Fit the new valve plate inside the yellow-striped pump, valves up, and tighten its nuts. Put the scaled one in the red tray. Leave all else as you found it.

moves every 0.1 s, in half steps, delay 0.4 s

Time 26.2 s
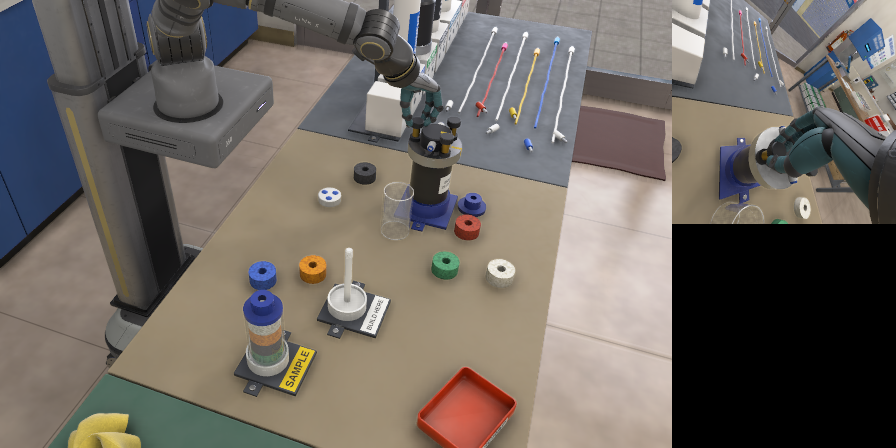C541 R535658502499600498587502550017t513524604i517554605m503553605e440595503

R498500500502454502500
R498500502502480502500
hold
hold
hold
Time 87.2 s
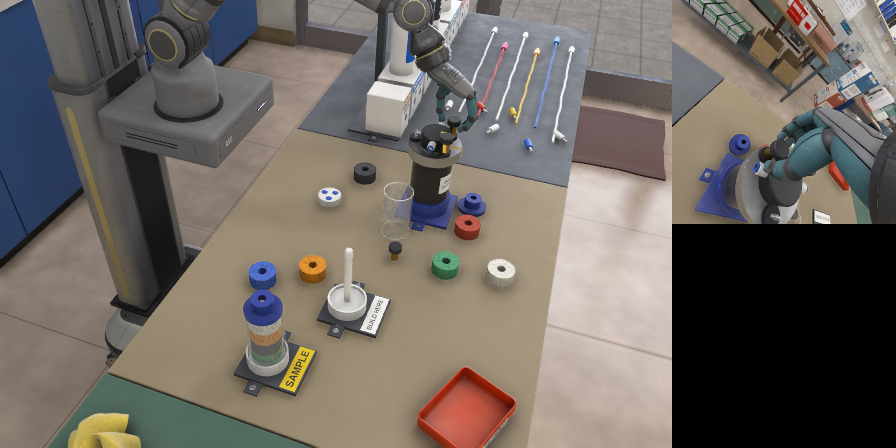C541 R553659504499600502575502433031t513517604i518561605m503561605e458588532

R500502504498562502500
hold
hold
hold
hold
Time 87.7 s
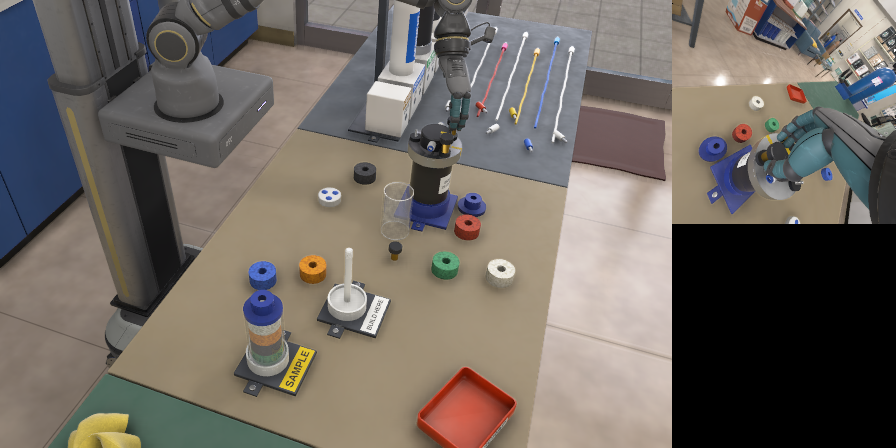C541 R553658503501600500496500400031t513517604i518561605m503561605e473603543

R500500498t500504500i500499500m501497500
Rt500506500i500497500m501495500
R502500498500498500500
Rt499505500i500497501m500495500
R500498498500496500500t499504500i500497501m500495500
R498498498500494500500t500504500i500496500m500498500
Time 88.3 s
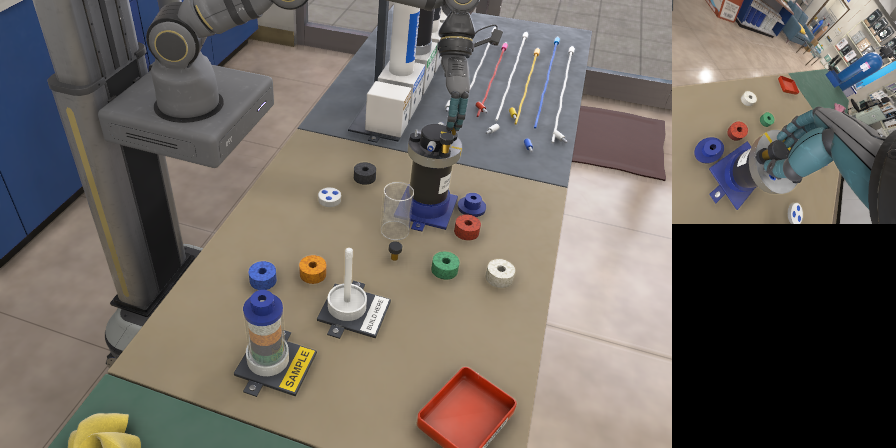C541 R553658504500600500488500401029t513519604i518561605m503560605e476608543

R498498500500486500500t500499500i500494500m500501500
R498500500500474500500i500494500
R500500500502444500500t500505499i500498499m500497499e456434493
R500500500502416500500t500511497i500495498m500495499
R498498500502396500500t501517495i499492497m500494498
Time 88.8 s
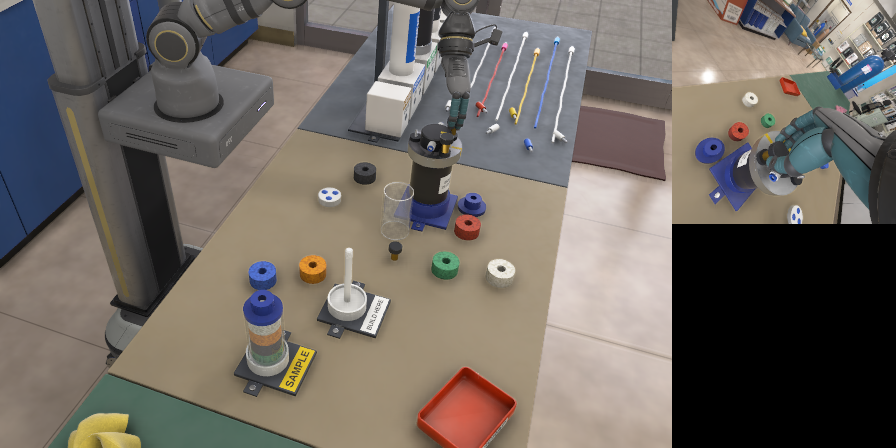C541 R553658503500600500491500400020t513523605i518556606m504555606e476608543

R496498500500388500500t500512497i500494498m500496499
R496498500500386498500t500513496i499493498
R496500500500386498500t500514496i500492498m500495498
R498500500502386498500t500515495i499491497m500494498
R498500498500388500500
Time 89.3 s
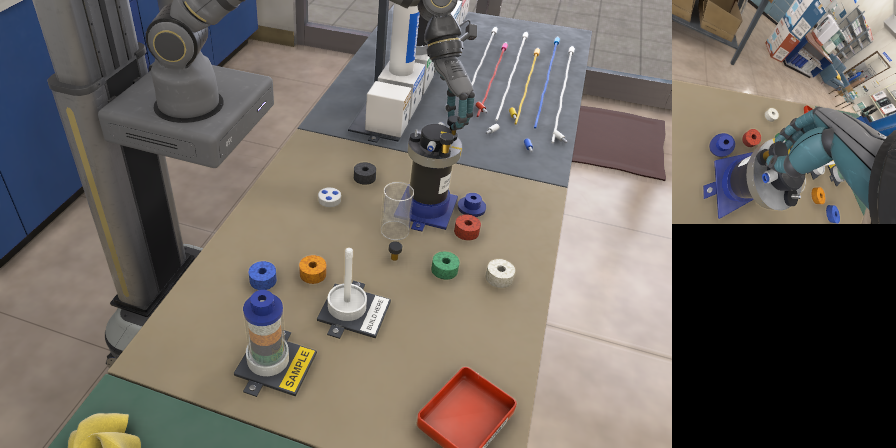C541 R554658504499600501539501408018t513524604i518554605m503555605e467595541

R498498498500398500500
R498494496502412498500t501514496
R500492496502442498500
R500492496
hold
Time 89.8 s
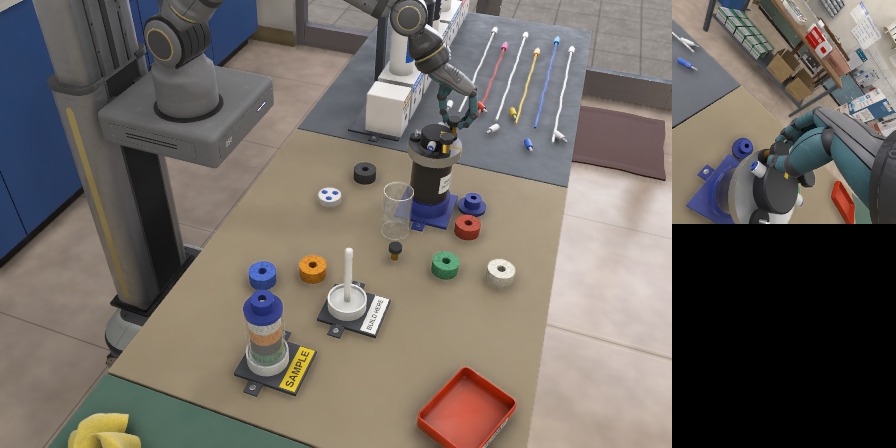C541 R553658504499600500594501467017t513525604i517555605m503555605e455588529

hold
hold
R500498500500454500500
R498498500500408500500
R498496498502376500500t499515495
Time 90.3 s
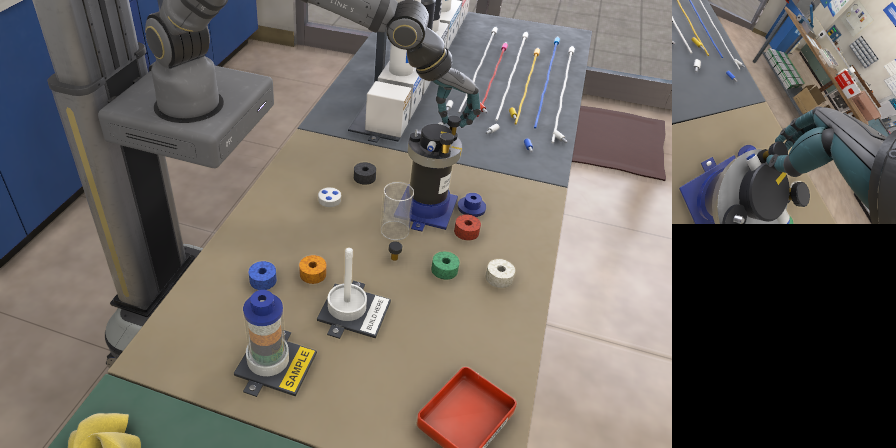C541 R553658504500600500600500499017t514525604i517554605m503554605e453591517

R500494496502374498500
R498498496502402498500
R498500498
R496500500502476500500
hold
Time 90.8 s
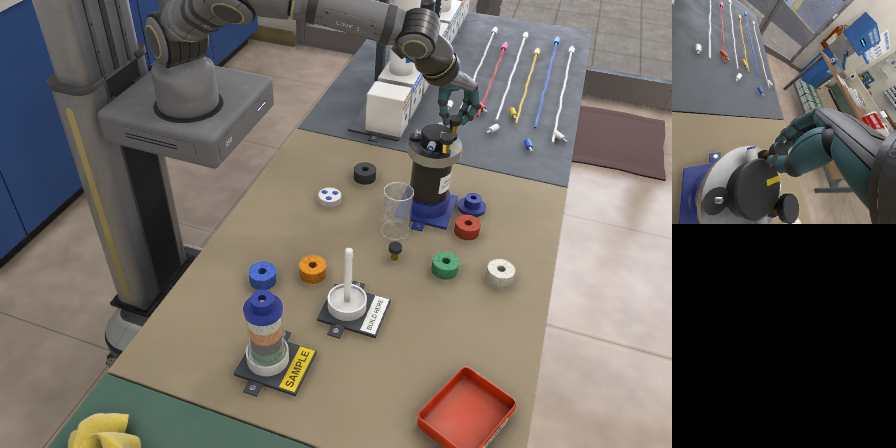C541 R553657504499600499589501546017t513525604i517554605m503554605e455600509

hold
hold
R500492500
R500484500
R500480500
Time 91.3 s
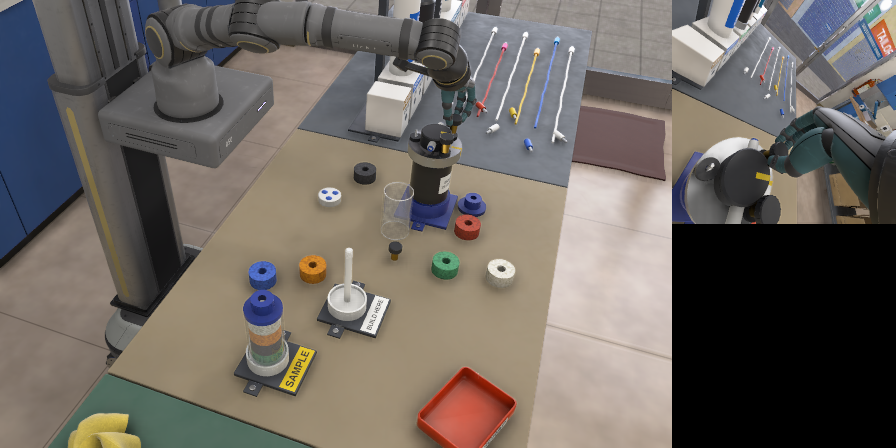C541 R553657503500600500568500573017t512525604i517554605m503555606e463613507

Ri500492498m501493497
R500492500
hold
hold
hold
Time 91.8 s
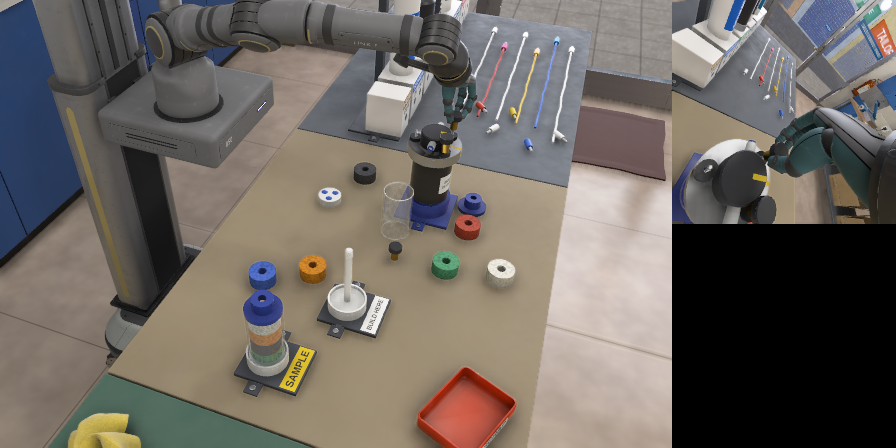C541 R553655503500600500568500573017t512525604i517554605m503555606e464613508

hold
R491488495
R481478490500504500500
R456468475500520500500e435446469
R432466462500542500500t502515496e393416464
R409462452498576502500e357380484
R393466448498606502500e347360533
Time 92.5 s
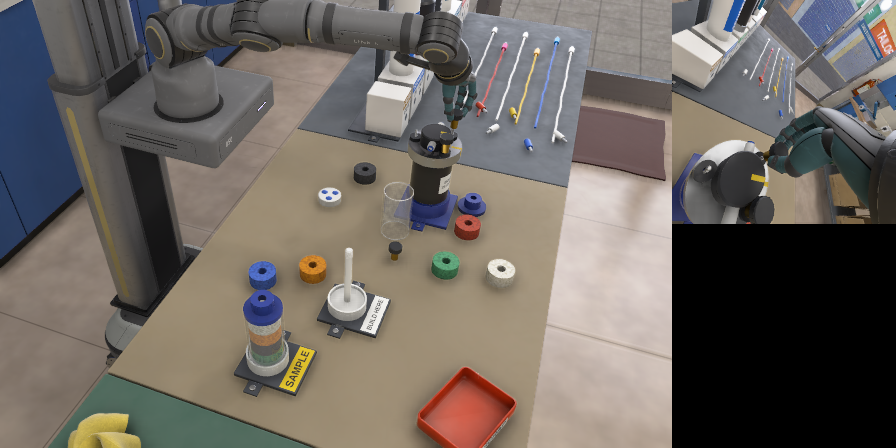C541 R553654503500600500568500573017t512525604i518554605m503555605e464613508

R385474445500630502500
R384488443500642502500
R397516446500640502500
R415540454498632502500
R435560467498620502500
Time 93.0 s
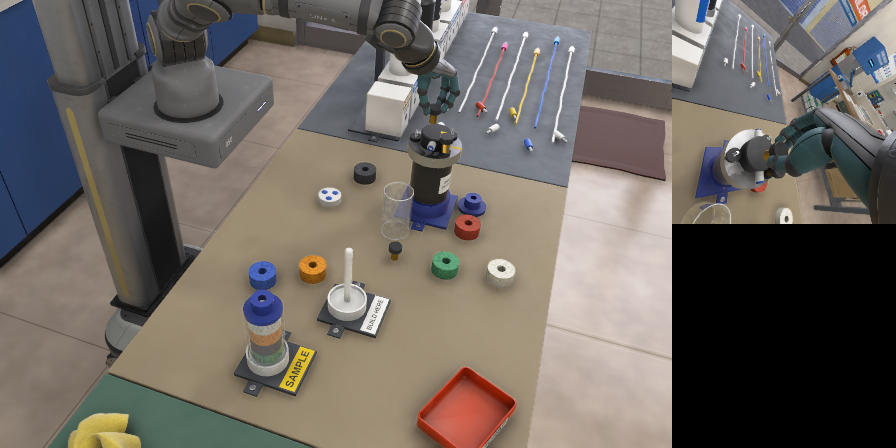C541 R539646496500600499590500543017t512525605i518554605m503555605e442594505

R454570477498610500500
R470578485498604500500e550504536
R477590487496602500500
R479604488494604501500
R475618485494592503500
